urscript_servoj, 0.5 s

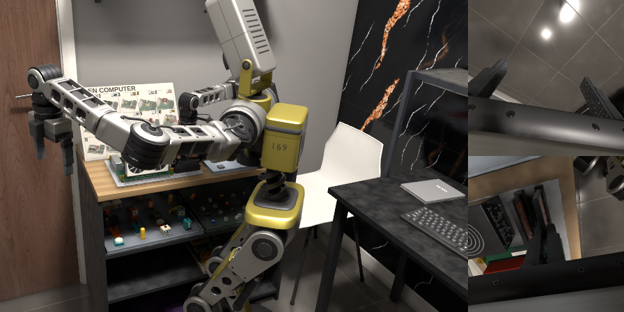R joints 70 57 -80 130 77 -92 30, 325 -193 90, 0 0 -100, -68 74 0, 6. L joints 122 68 -102 81 -81 109 -98, 432 444 307, 0 0 -100, -92 38 0, 110. Torso joints 380. Base. Camera -225 1271 798, 22 -88 -41, -96 -27 7
servoj([1.2155, 0.9936, -1.3947, 2.2734, 1.3471, -1.6031, 0.5166]) # right
rq_move(241) # right
servoj([2.1210, 1.1799, -1.7757, 1.4178, -1.4095, 1.9046, -1.7179]) # left
rq_move(0) # left
set_torso([0.380])
set_base([0.000, 0.000, 0.0000])

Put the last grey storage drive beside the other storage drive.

servoj([1.1830, 0.9890, -1.4159, 2.2629, 1.2988, -1.5776, 0.5155]) # right
rq_move(255) # right
set_base([0.000, 0.000, 0.0003])
